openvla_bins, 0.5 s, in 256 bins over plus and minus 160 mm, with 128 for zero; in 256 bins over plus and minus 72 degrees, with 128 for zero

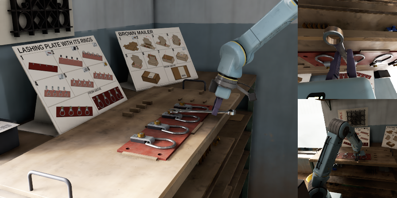R 213 38 1066, -28 91 30, -14 27 -95, 16. Base. Camera 1187, -2 -96 -26

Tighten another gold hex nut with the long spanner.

118 135 105 128 150 134 0 128 128 128
